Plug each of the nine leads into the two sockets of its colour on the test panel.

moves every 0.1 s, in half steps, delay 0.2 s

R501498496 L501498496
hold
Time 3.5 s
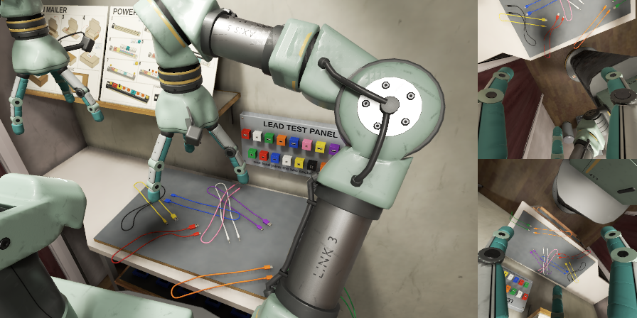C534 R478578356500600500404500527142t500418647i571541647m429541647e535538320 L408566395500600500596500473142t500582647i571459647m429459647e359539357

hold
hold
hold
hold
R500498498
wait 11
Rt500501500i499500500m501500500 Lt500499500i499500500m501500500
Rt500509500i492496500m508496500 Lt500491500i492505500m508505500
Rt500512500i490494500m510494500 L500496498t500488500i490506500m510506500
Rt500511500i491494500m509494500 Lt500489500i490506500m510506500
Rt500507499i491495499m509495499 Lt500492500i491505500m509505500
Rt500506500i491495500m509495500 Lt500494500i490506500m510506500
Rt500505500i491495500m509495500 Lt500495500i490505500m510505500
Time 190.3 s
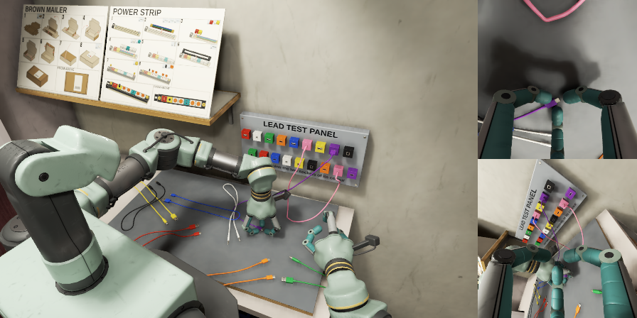C534 R548652394505513599500599487022t500481633i516510633m484510633e576629275 L509695431500600500581500441020t500518632i516491632m484491632e442614433

Li496502500
Lt500496500i496502500m504502500
Lt500496500i496503500m504502500
Lt500501500i499500500m501500500
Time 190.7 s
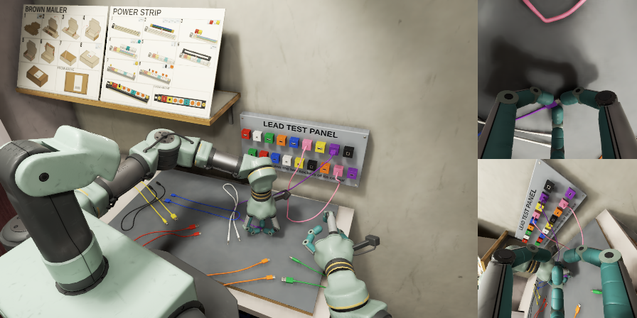C534 R548652394505513599500599487022t500481633i516510633m484510633e576629275 L509695431500600500581500441013t500514632i513492632m487493632e442614433

Lt500500499i497502498m503501498
Lt500499498i495502497m505502497
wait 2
L497500497
L497494497
L497484497498498500500
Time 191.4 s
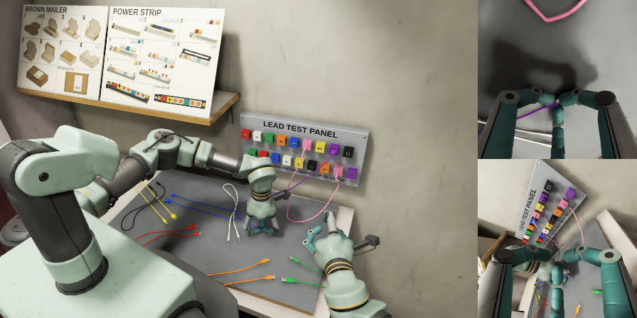C534 R548652394505513599500599487022t500481633i516510633m484510633e576629275 L509695431500600500581500441010t500512631i512494632m487494632e442614433

L496472493500494500500
L491462486500480500500
L485458474500464500500m505501497
L479460464501442502500
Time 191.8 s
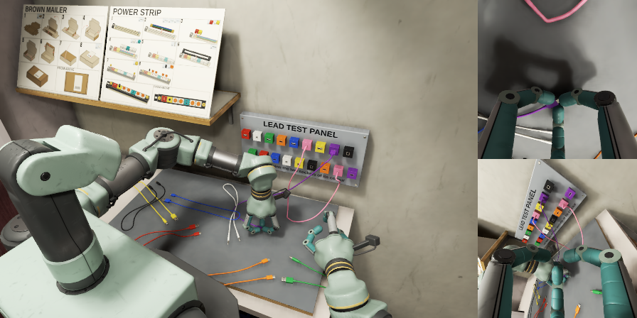C534 R548653394505513599500599487022t500481633i516510633m484510633e576629275 L509693431500600500582500443010t500511631i512494633m487494632e442613433

L478466460501424502500
L477470456501412504500i495501497
L477474456499406504500
L477474458499404504500t500500501
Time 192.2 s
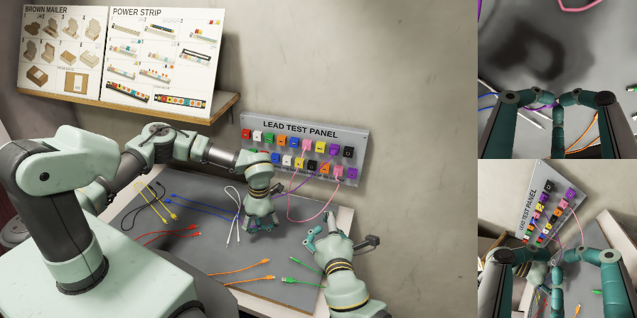C534 R548652394505513599500599487022t500481633i516510633m484510633e576629275 L506687425499600501596501471010t500511631i513494633m487494632e440610434

L476474460499404504500
L479472464499404504500
R494498501 L482468473499404504500e495508503
R485500503 L488460483499404504500t500499499i495501497e491504504
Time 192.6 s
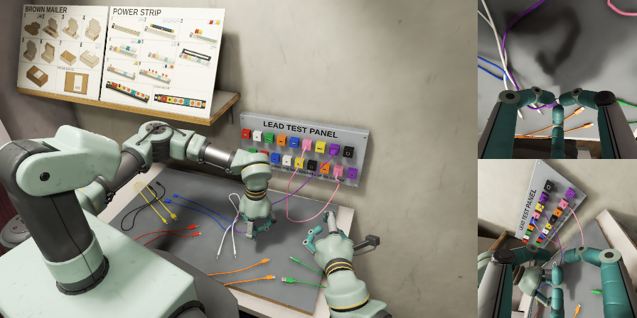C534 R548652394505513599500599487022t500481633i516510633m484510633e576629275 L503684419497600499597503522010t500512632i513494633m487494632e438609435

R470502507502498500500 L491454494497404503500
R445506514 L493450503497404503500
R422512519502496500500 L494452509497404503500
R402518525502496500500 L494460515495404503500
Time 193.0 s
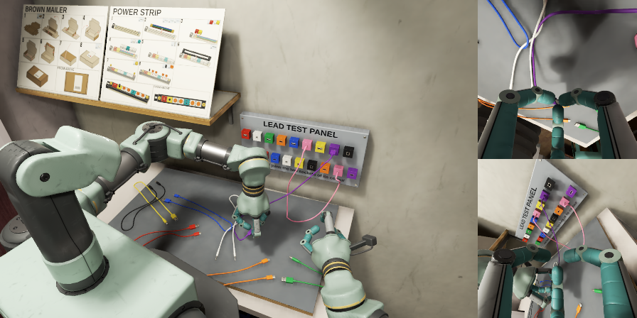C534 R546653395505512599499599488022t500481633i516510633m484510633e576630276 L502678416496600496573505568010t500511631i513495632m488494632e436609435

R389520528502496500500 L494470525496406501500t500499500i498501499m502501499
R384522531502496500500 L495482538496414501500t500499502i500500503m500500503
R382520530502496499500e472568604 L495490548498426501500t500501501i501500502m499500502
R382522530502496499500e464570604 L497494549498446500500t500498499i498502499m502501499
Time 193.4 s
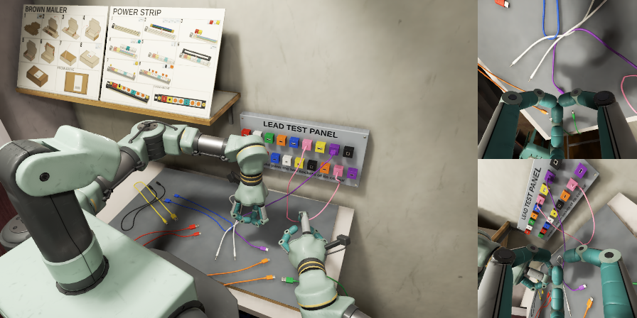C534 R533656398503511599499599489022t500481633i516510633m484510633e575637286 L501672418497600493535507593004t500511631i508495630m492495630e434609436

R383520528502496499500e456570603 L497494540500466500500t500499500i499500500m501500500
R393518527502496500500 L496496526t500497499i497501498m503501498
R426512518502496500500 Lt500500502i501499502m499500502
Lt500499500i499501500m501501500
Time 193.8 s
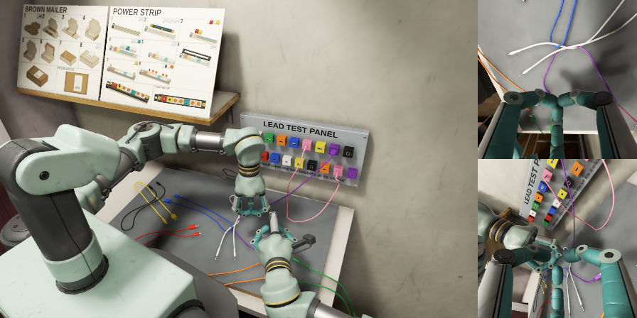C534 R513660404501510600500600490022t500481633i516510633m484510633e570649303 L501671426500600491500509600002t500509632i508496631m492495631e431610438

R485500501 Lt500501501i501500501m499500501
hold
hold
R513494495
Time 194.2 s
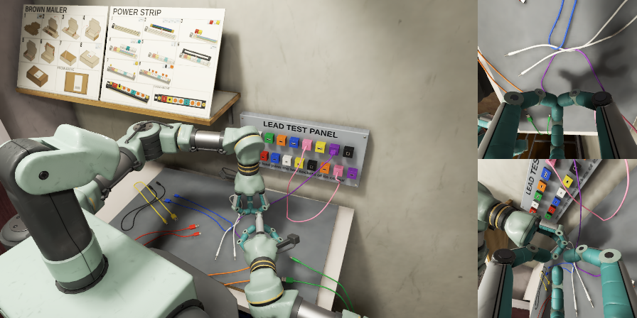C534 R506661405499509600500600491022t500481633i516510633m484510633e565655310 L501671427500600491499509600002t500509632i508496632m492496632e430610438

R535490490500502500500 Lt500504500i504497501m496497501
R572482480498504500500 L494498492500508500500t500509500i508495501m492495501
R601476470498504500500 L492498482502520500500i507496500
R626470461498506500500 L483496467502540499500
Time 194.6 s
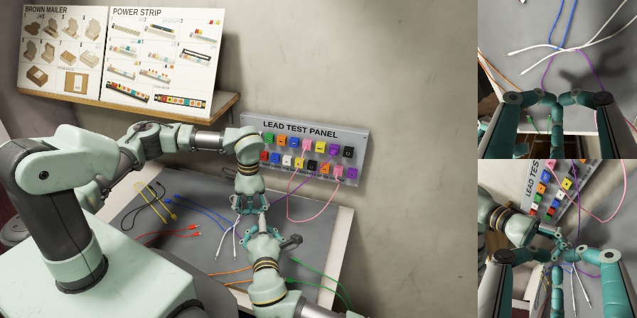C534 R509661405500509600500600491022t500481633i516510633m484510633e566653308 L501671427500600491499509600007t500512633i510494633m490494633e431610438

R637468458498506500500 L478496452502558499500i502499500m498499500
R639468458498506500500 L479496442502572499500
R634470461498506500500 L484498437504580499500
R610474468498504500500 L497498434504584499500
